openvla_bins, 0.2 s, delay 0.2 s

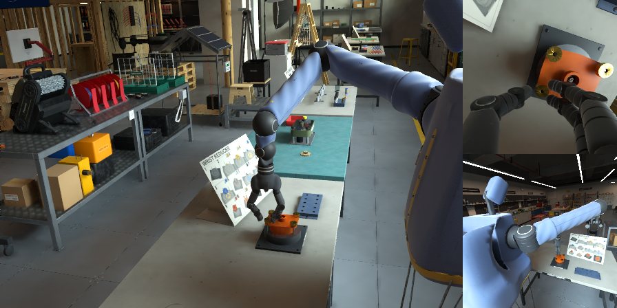R 132 232 1601, 5 94 33, 100 -2 -7, 26, tips 0 -25 177, 15 24 178, -15 24 178. Base. Camera 871, -5 -94 -33

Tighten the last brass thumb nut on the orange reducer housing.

128 128 127 125 63 105 44 128 128 128 128 128 128 128 128 128 128 128 128
